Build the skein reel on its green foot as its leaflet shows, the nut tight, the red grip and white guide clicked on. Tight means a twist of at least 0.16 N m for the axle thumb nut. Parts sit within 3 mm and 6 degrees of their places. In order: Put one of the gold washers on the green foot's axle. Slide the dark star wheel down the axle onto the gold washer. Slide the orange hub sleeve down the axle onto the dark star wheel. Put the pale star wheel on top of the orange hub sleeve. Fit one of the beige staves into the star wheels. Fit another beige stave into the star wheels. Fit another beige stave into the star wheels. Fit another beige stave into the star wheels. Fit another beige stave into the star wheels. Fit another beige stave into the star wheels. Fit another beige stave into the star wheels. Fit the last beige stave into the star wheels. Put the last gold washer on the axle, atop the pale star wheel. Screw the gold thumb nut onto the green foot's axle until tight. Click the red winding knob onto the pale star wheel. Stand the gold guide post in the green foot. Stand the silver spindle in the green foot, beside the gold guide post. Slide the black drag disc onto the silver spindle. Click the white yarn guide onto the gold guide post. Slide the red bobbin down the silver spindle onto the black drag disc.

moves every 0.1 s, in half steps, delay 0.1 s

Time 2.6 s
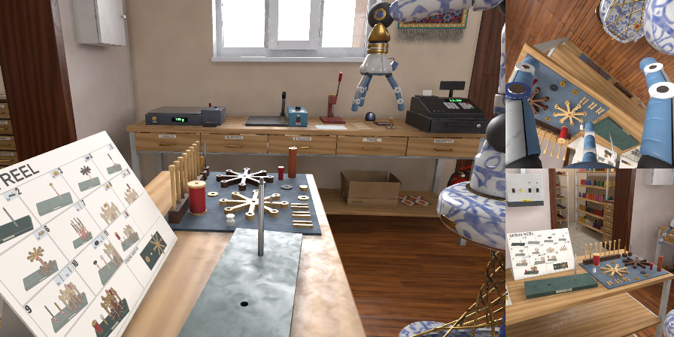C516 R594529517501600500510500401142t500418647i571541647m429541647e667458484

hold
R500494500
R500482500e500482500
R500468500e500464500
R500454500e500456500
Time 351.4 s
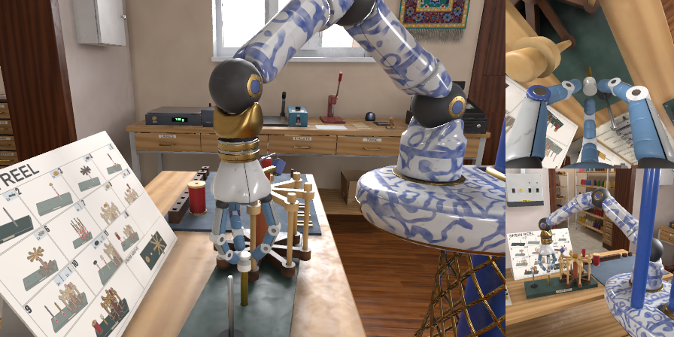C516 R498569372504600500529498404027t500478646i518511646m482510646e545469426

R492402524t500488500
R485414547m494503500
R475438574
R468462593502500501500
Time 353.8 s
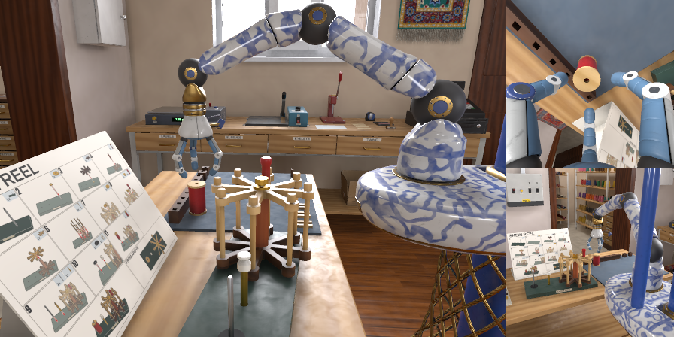C516 R465569476501600500529499404068t500457646i536521646m463521646e540476475

hold
hold
R498512496
R495526492
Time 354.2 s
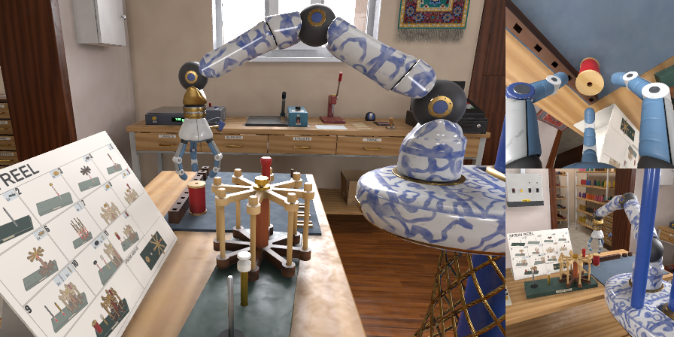C516 R465569477500600500529500404068t500457646i536521646m463521646e540476475

R496534495
R500536500
R502534501
R500530500
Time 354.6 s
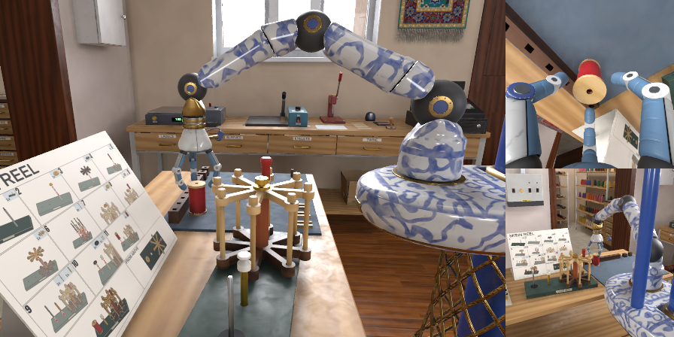C516 R464577477500600500529500404068t500457646i536521646m463521646e538480475

R498516499
R500506500
R501500498
hold
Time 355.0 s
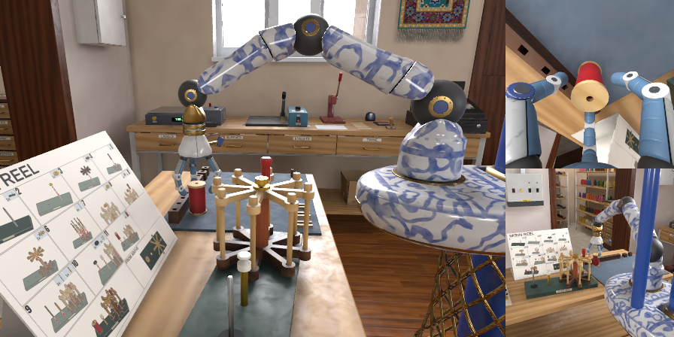C516 R464580477500600500529500404068t500457646i536521646m463521646e537482476

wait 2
Rt500505500i496498500m504498500
hold
Rt500505500
Rt500505500i496498500m504498500
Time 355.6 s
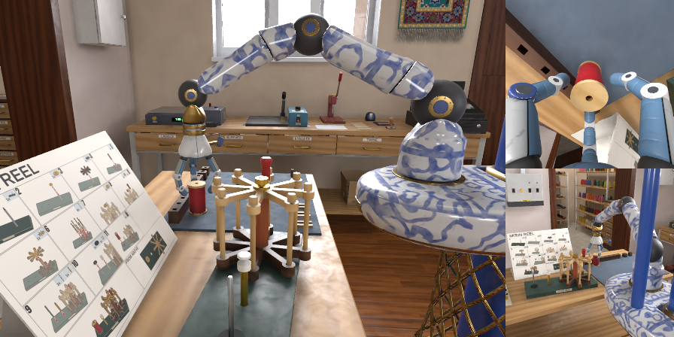C516 R464580476500600500529500404062t500461647i534520646m466520646e537481475

Rt500505500i496498500
Rt500505500i496498500m504498500
Rt500505500i496498500m503498500
Rt500505500i497498500m503498500
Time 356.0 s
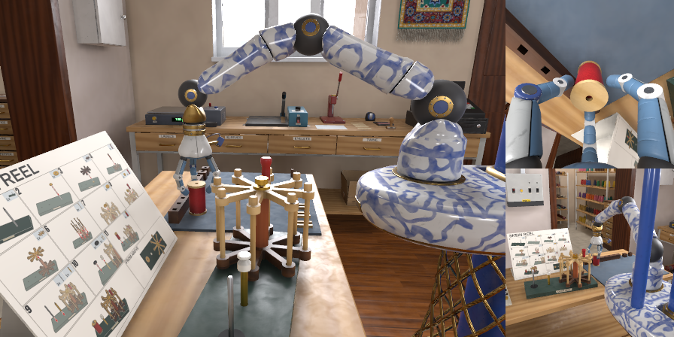C516 R464580476500600500529500404052t500467647i530518646m470518646e537481475

Rt500505500i497498500m503498500
Rt500505500i497498500m503498500
Rt500503499
Rt500508497i490494497m509495497
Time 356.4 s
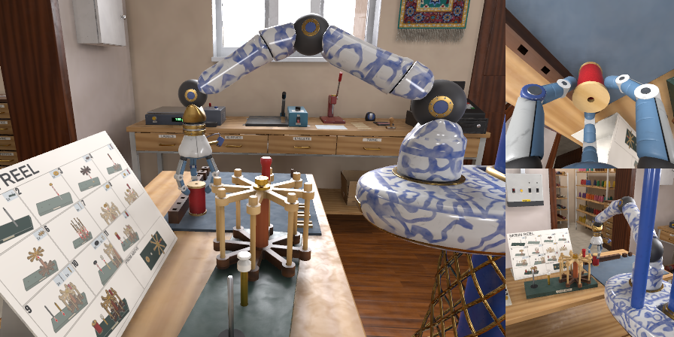C516 R464580476500600500529500404046t500471647i527516647m472516646e537481475

Rt500514494i483490493m517491493
Rt500515494i481488491m519489492
hold
Ri482489492
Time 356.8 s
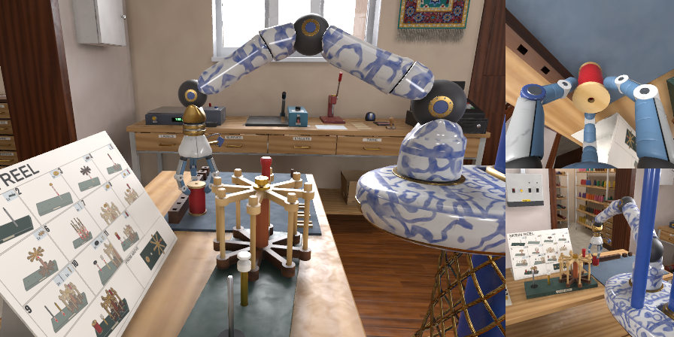C516 R464580476500600500529500404043t500473646i526516646m473515646e537481475

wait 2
R502478489
R506454475
R509436451
R512426432
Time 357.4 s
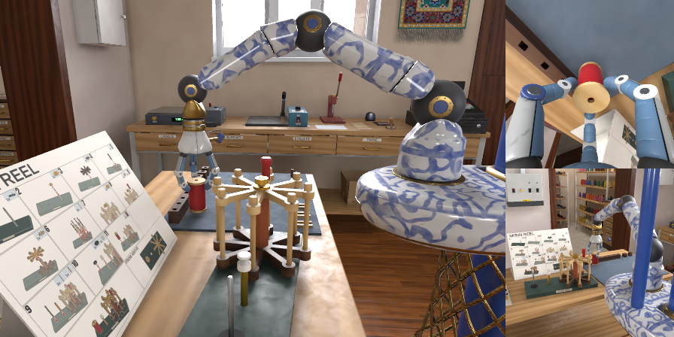C516 R464576474500600500529500404043t500473646i526516646m473515646e538478474

R515424420
R517426416498500499500
R517428416
R515430415
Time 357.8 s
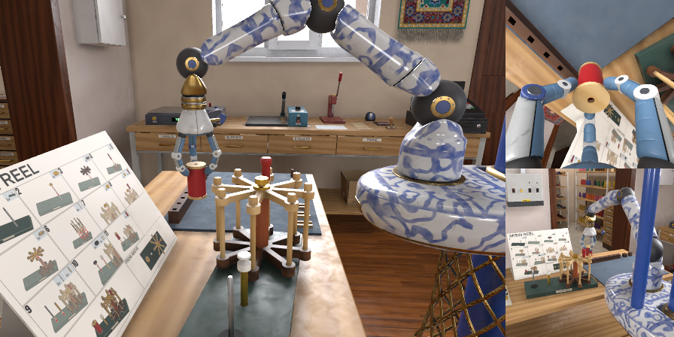C516 R467560458500600500529500404043t500473646i526516646m473515646e543468466

R516430413
R515430415
R515430415
R517432412
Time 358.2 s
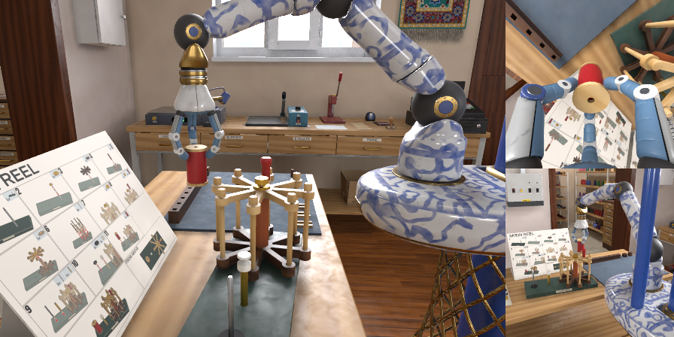C516 R471545439500600500529500404043t500473646i526516646m473515646e547462458

R517434412
R517440409
R518456403
R520476397
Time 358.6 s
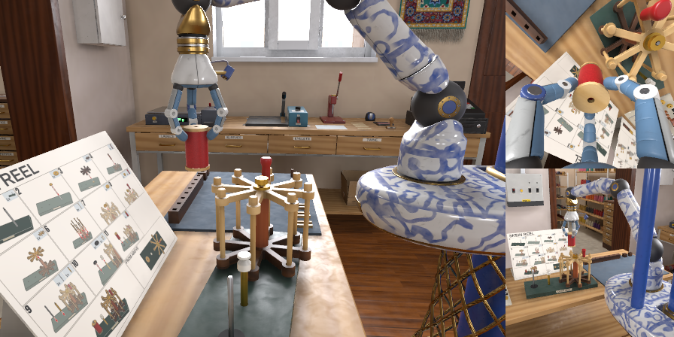C516 R474531420500600500529500404043t500473646i526516646m473515646e550459449

R519498394
R520516392
R522526393498500499500
R521528395
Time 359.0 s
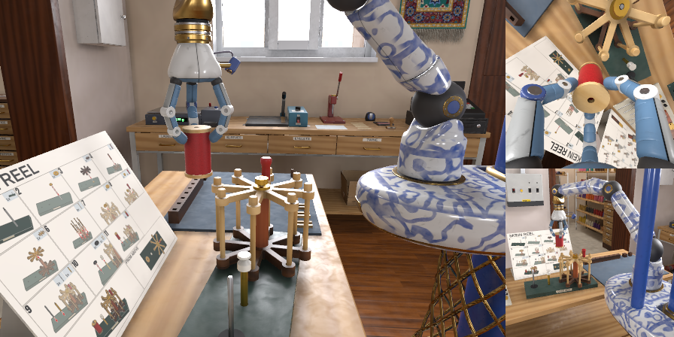C516 R478529397500600500529500404043t500473646i526516646m473515646e548462438

R520530397
R520532397
R521532395
R520530397
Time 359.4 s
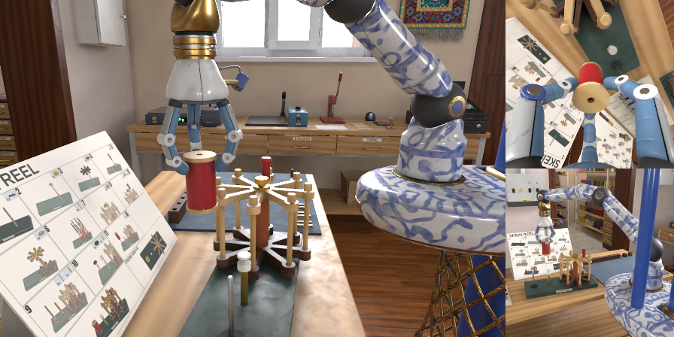C516 R482536374501600500529500404043t500473646i526516646m473515646e545469425

R518532398
R518534403
R515530422
R510524445
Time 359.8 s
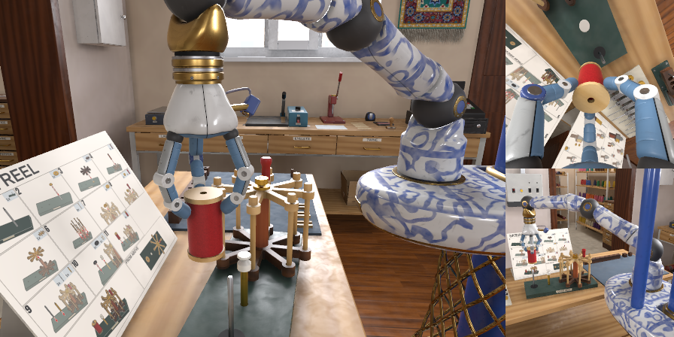C516 R486542355501600500529500404043t500473646i526516646m473515646e544483409

R505514473
R501504491
hold
hold
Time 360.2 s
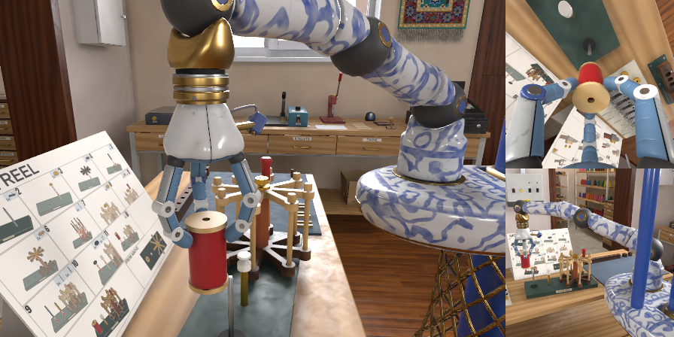C516 R488546345501600500529500404043t500473646i526516646m473515646e545492402

hold
R502498504
R505500508i483488492m519491492
R506500509
